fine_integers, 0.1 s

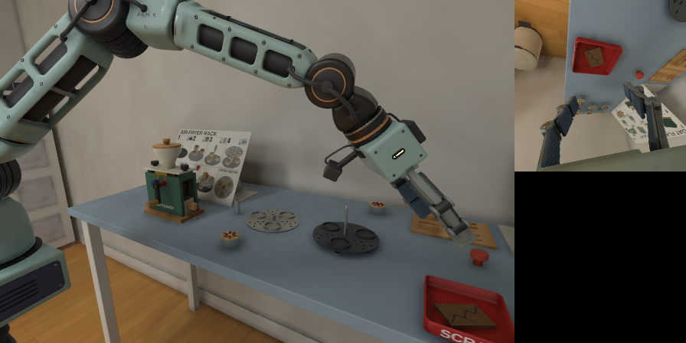R 352 -702 187, 28 -58 -77, 90 43 0, 90. Base. Camera -126 -631 373, 86 45 -25, 46 -89 -2
35238,-70224,18746,13384,21253,-4834,8980,0,0,0

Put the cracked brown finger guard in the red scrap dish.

done
